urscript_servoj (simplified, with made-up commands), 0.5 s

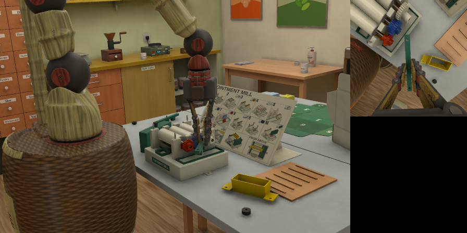R joints 34 -10 42 113 -1 34 99, 353 -218 870, 0 -1 -100, 73 -68 1, 13. Torso joints 147. Base. Camera -219 -1152 1254, 44 85 -28, 88 -47 -6
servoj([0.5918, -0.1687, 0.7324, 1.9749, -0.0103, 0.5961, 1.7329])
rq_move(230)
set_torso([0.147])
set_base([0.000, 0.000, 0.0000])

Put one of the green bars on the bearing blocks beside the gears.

servoj([0.4063, -0.2252, 0.6949, 2.0089, -0.0023, 0.6619, 2.2808])
rq_move(255)
